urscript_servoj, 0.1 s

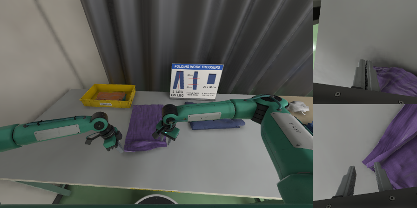R joints 82 29 -99 117 -98 80 -59, 442 -52 73, -6 4 -100, 54 84 0, 35. L joints 71 59 -93 125 91 -69 -13, 396 192 59, -21 -31 -93, 93 22 -28, 2. Torso joints 633. Base. Head 0 42. Camera 139 1 630, 74 0 -67, 0 -100 0
servoj([1.4320, 0.5048, -1.7271, 2.0337, -1.7183, 1.3913, -1.0278]) # right
rq_move(174) # right
servoj([1.2465, 1.0383, -1.6156, 2.1841, 1.5847, -1.2042, -0.2209]) # left
rq_move(251) # left
set_torso([0.633])
set_base([0.000, 0.000, 0.0000])
set_head([-0.0012, 0.7330])

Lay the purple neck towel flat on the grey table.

servoj([1.4296, 0.4828, -1.7358, 2.0476, -1.7656, 1.4095, -0.8615]) # right
rq_move(244) # left
set_base([0.000, 0.000, -0.0004])
